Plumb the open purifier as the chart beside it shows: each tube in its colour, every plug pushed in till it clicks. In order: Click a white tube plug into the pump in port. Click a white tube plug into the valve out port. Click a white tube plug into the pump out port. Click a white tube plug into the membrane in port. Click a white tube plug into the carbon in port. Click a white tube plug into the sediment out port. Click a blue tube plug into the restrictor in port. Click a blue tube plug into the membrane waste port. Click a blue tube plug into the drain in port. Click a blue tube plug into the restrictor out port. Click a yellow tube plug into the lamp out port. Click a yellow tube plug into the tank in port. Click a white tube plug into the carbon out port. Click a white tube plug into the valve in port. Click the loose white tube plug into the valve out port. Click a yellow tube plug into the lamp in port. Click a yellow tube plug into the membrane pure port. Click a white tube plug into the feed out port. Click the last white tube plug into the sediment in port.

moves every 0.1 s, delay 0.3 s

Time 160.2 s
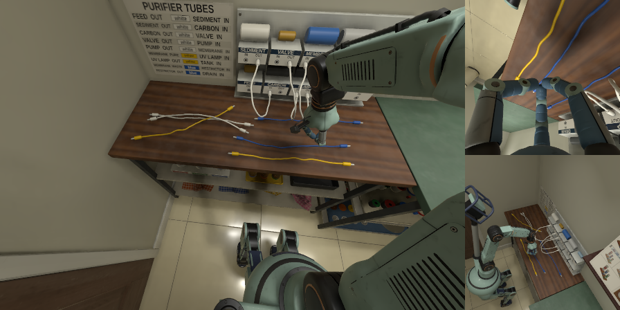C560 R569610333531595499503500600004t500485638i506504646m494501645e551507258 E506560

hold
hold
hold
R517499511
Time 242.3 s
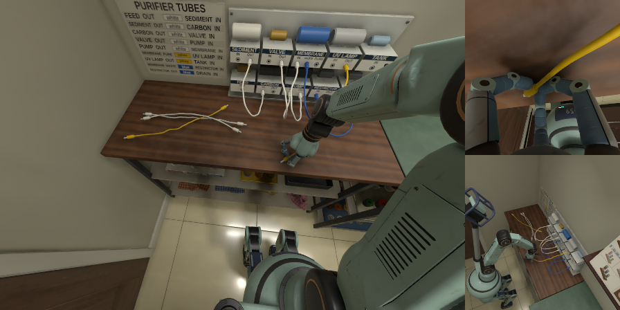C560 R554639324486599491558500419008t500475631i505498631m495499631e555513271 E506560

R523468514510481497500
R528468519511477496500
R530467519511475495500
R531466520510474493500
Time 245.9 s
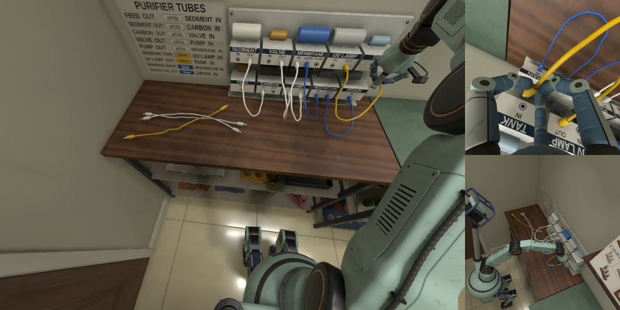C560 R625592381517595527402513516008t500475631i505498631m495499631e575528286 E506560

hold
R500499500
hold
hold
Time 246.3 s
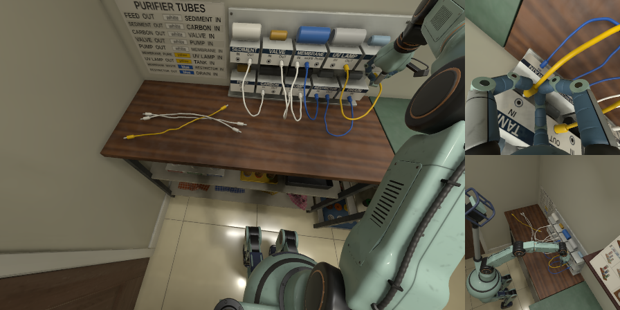C560 R626594387517594528402519496008t500475631i505498631m495499631e578535291 E506560

hold
R500499501
R500497503
R500496504
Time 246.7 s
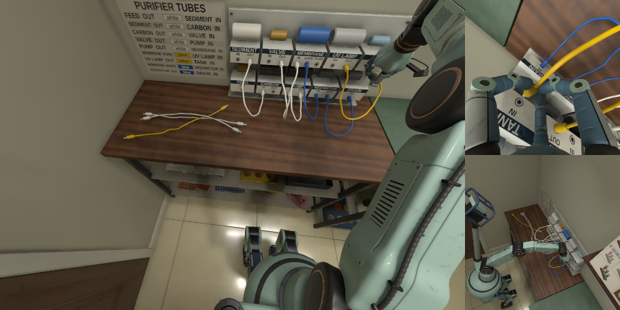C560 R626594387518594528402519496008t500475631i505498631m495499631e578535291 E506560

R501496504
R501496503
R500496504
R500499504
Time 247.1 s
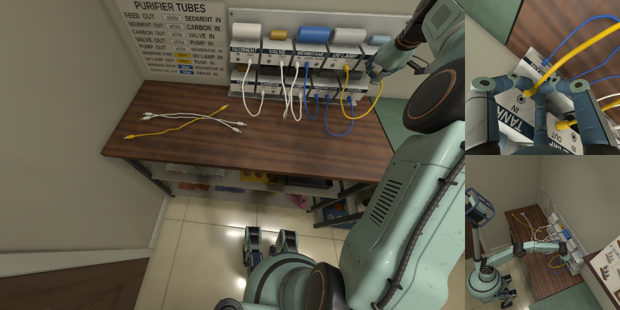C560 R626592389518594528402519496008t500475631i505498631m495499631e578536292 E506560

R500501505
R500503505
R499502506
R500501506
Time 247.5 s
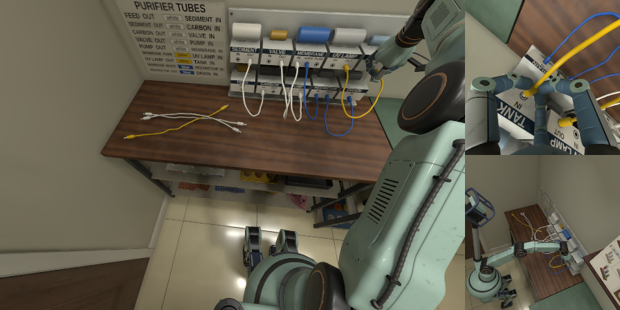C560 R626591390518594528402519496008t500475631i505498631m495499631e579538294 E506560

R501500505
hold
R500500503
hold
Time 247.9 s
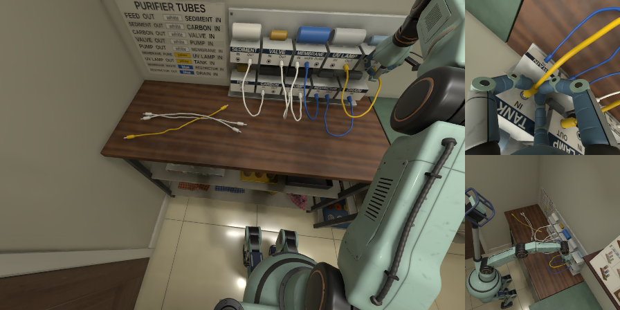C560 R626592393518594528402519496008t500475631i505498631m495499631e580542296 E506560

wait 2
R500501502500499500500
R499502503501497499500
R498503503502496499500
R498503503502496500500
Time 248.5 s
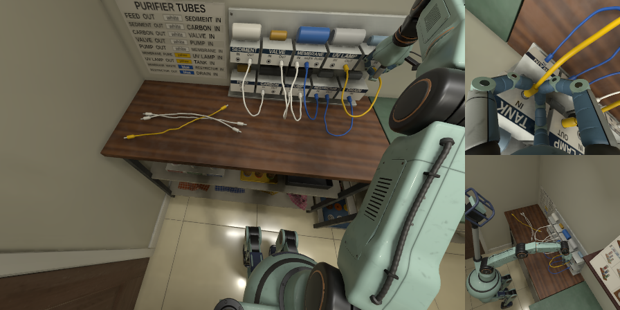C560 R626592393518594529402519496008t500475631i505498631m495499631e580542297 E506560

R499503503503495500500
R499502504504493499500
R498501505505492499500
R498501506505492499500
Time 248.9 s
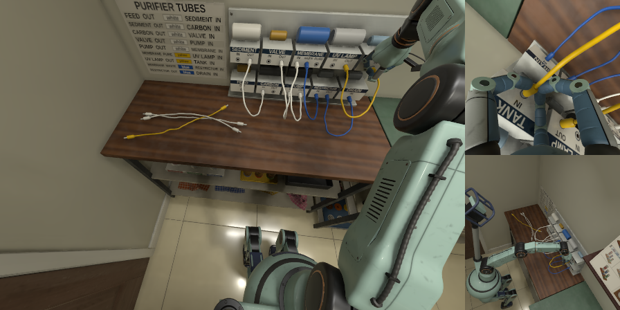C560 R626592393517593532402520492008t500475631i505498631m495498631e579540295 E506560

R498501508504493499500
R498501509
R498501511
R498502511
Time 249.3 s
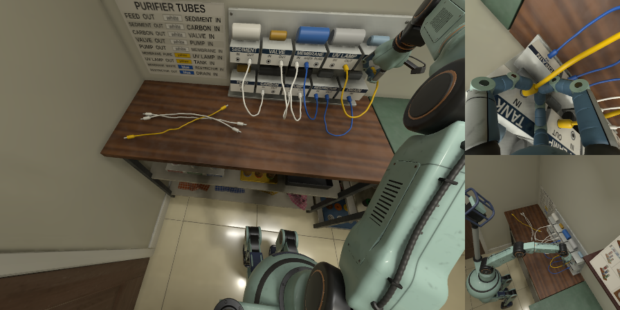C560 R626593395515591540404522484008t500475631i505498631m495498631e579536292 E506560

R497501510
R497501510
R497501509
R497501507
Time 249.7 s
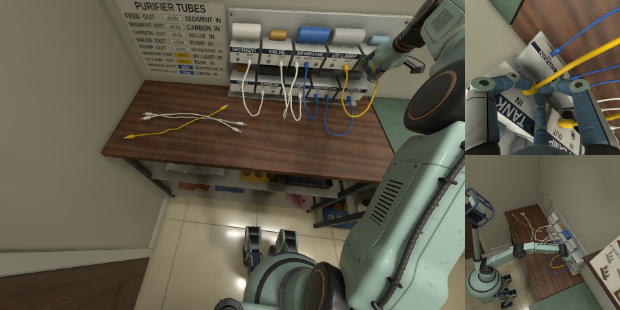C560 R626593396514590542404523482008t500475631i505498631m495499631e579537293 E506560

R497501504
hold
R497501504
hold
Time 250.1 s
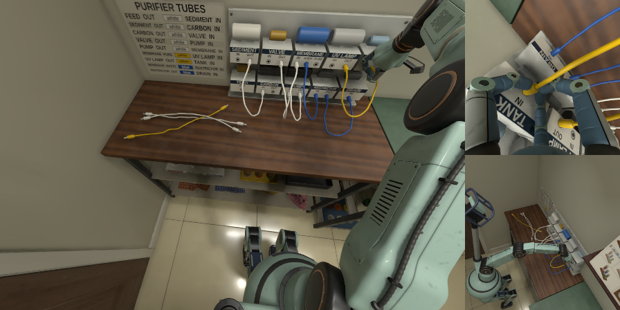C560 R626593396514590542404523482008t500475631i505498631m495499631e579537293 E506560

hold
Rt500499508i490499500m499502505
Rt500500510m500502505
Rt500502509i491499500m501502504
Rt500503505i494500501m502503504
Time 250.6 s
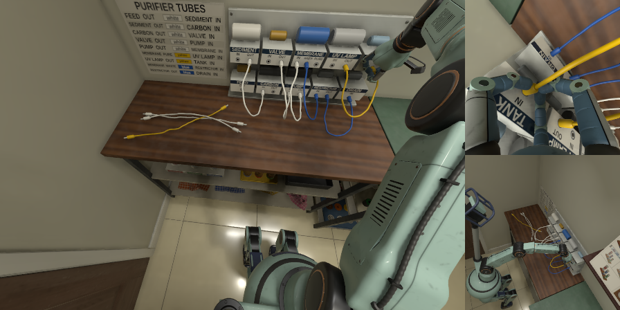C560 R626593396514590542404523482008t500475631i505498631m495498631e579536292 E506560

Rt500504501i495500502m501504504
Rt500501497i496500502m500504504
Rt500501497i497501502m499503503
Ri498501502m497501501
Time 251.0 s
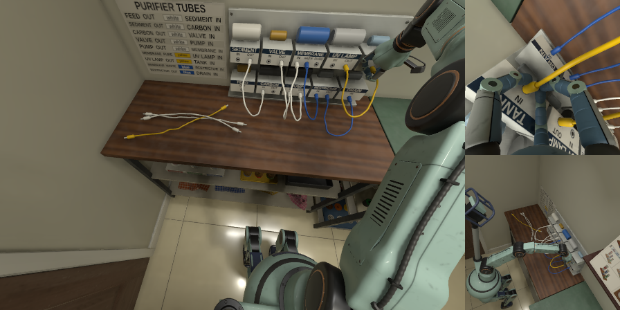C560 R626592396513590542404523481010t500473643i505500639m493501639e579536292 E506560

Rm496499498
Rm493497498
Rm491495498
Rm491493497
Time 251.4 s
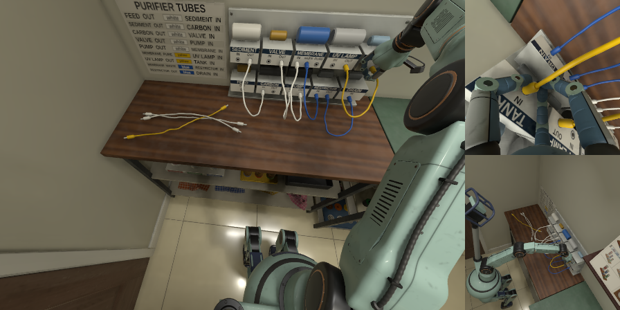C560 R626593396513590542404523481011t500473641i506502644m493503641e579537292 E506560

R498498501m491493498
R495488496m490493501
R493478488500502500500m491495505
R491472479500503501500m498499504
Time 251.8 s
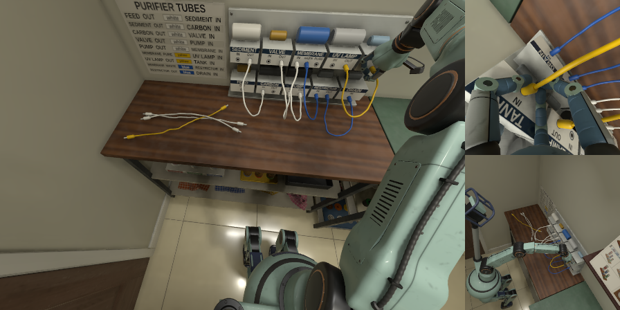C560 R626593396513590542405523481011t500473641i505502644m492500636e579536292 E506560

R488471472500504501500m504505504
R483475468500509502500m509506502
R476481466500515503500m509505502
R469494472501521504500m507502502
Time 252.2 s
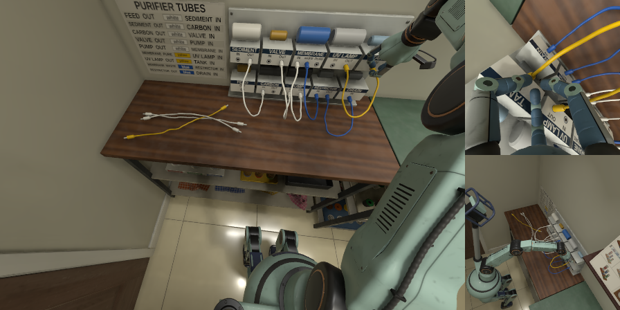C560 R623584389514590542404523484015t500474640i504502644m485495640e576530287 E506560

R463506480502524504500m505501502
R463512485501525505500m504501501
R463513486501526505500
R464513486502526505500
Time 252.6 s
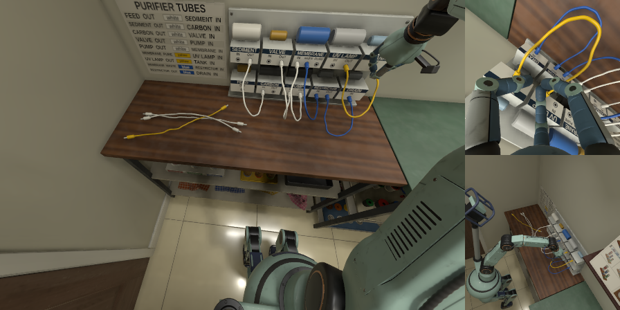C560 R612579376520589540402518508010t500474640i506503645m493501644e566516273 E506560

R464512486502525505500
R464512485502526505500
R464513485502526505500
R463514485502527506500
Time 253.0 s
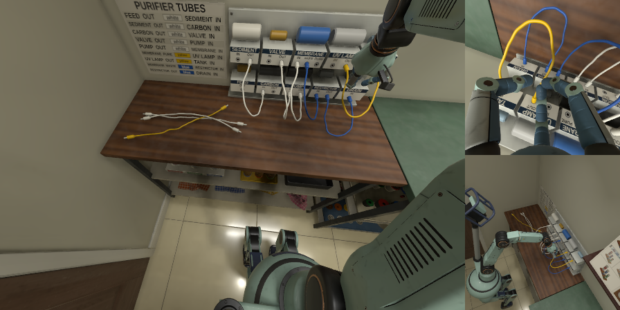C560 R597584370528590534411511545010t500474640i506503645m493502645e558511267 E506560

R461514484502529506500
R460515482503530506500
R459515482503530506500
R459515481502531506500
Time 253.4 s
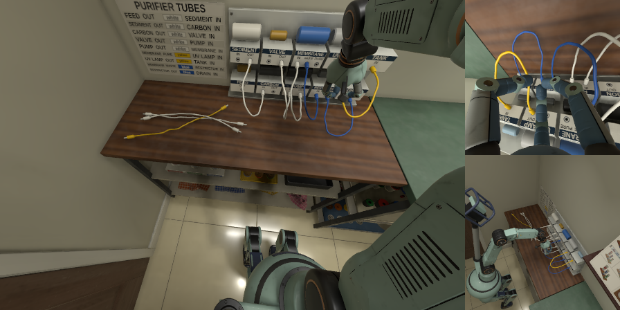C560 R581590363533591525435502576010t500474640i506503645m493502645e554509264 E506560

R458516480502532507500
R458517480503532507500
R458517479503532507500
R458516479503531507500
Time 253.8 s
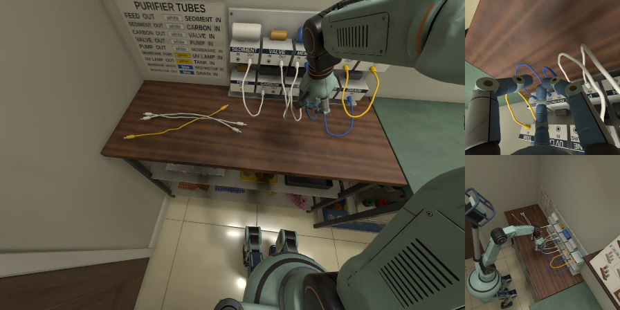C560 R563596354534593513475495597010t500475640i506503645m493502645e550509263 E506560

R458516478503532507500
R458516478502532507500
R461515479502529506500
R475510487501519504500
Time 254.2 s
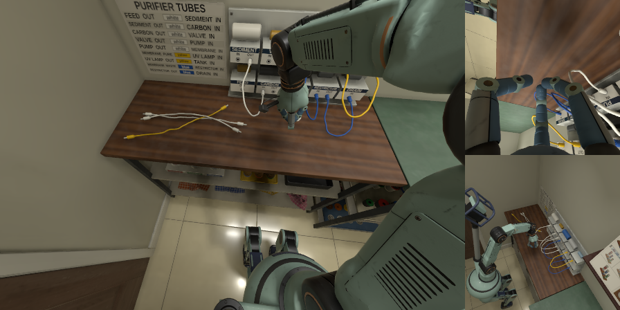C560 R545604344529596503523490597010t500475640i506503645m493502645e546510264 E506560

R491504496
hold
R501500500500500501500
hold
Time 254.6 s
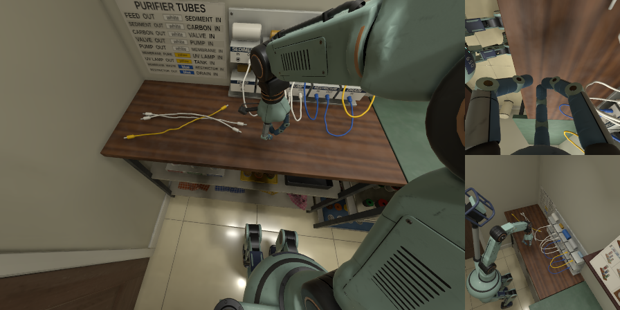C560 R532609337523597497555490583010t500475640i506503645m493502645e544510265 E506560

B500504500
B500512500
B500520500
B500526500
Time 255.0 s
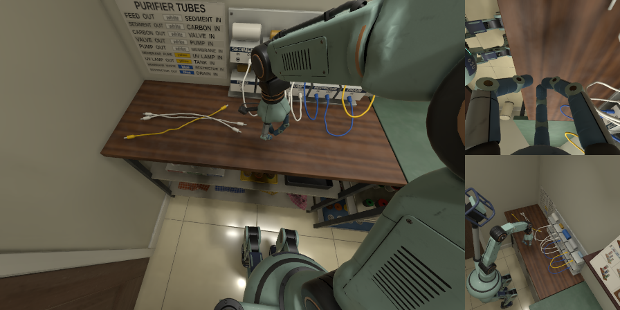C560 R532609336522598497555490583010t500475640i506503645m493502645e544510265 E506560

B500530499
B501531499
B501530500
B500526500
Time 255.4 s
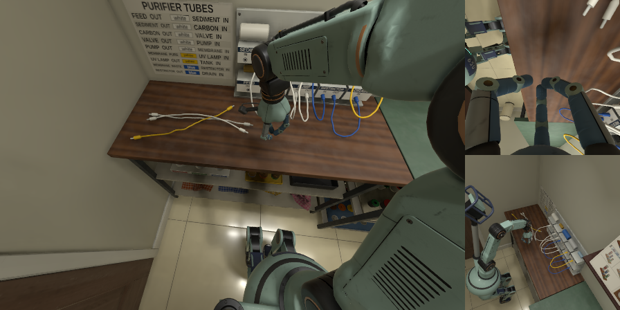C560 R532609336522598497555490583010t500475640i506503645m493502645e545510264 E506560

B500519500
B500511500
hold
hold
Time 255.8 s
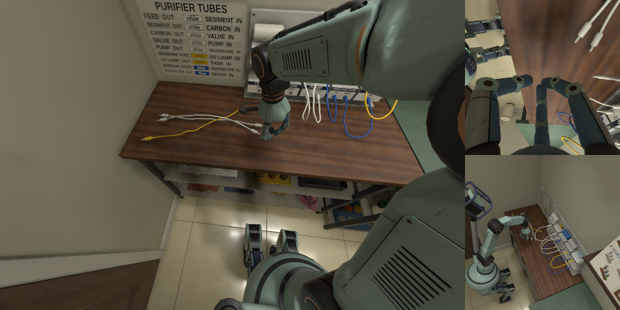C560 R532609336522597497555490583010t500475640i506503645m493502645e545510264 E506560

hold
hold
hold
R484508516
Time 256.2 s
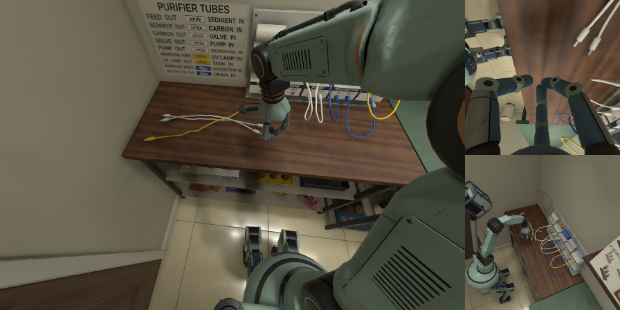C560 R532609337522598497555490583010t500475640i506503645m493502645e543510265 E506560

R470517531
R468527536
R476531532
R488531530
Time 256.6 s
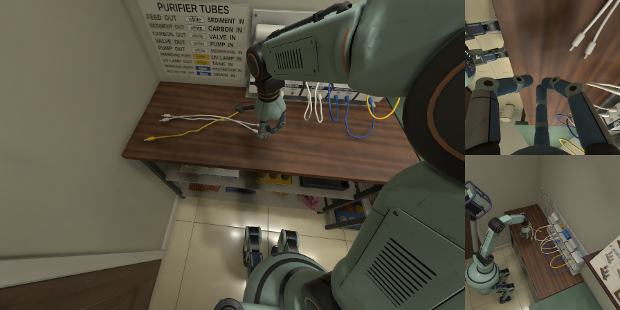C560 R527611341522598497555491583010t500475640i506503645m493502645e542511268 E506560

R498528530
R503520532
R504513531
R503506519
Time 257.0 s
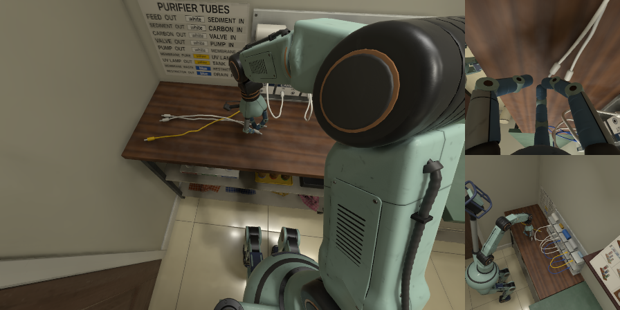C560 R519623355522597496555491583010t500475640i506503645m493502645e535523283 E506560

hold
hold
hold
Rt500497503
